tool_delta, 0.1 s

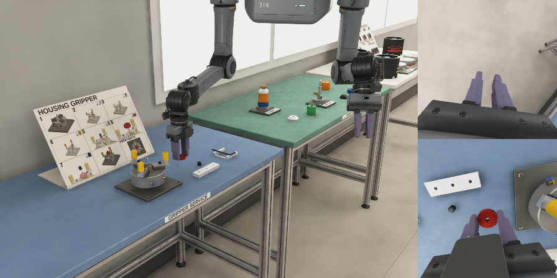R -112 654 1534, 0 100 0, -64 0 -77, 38. L 468 489 1294, -5 90 -43, -99 0 13, 22. Base. Camera 727, 0 36 93, 100 1 0

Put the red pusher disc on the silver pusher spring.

R499528454500500500490 L500500500500500500500
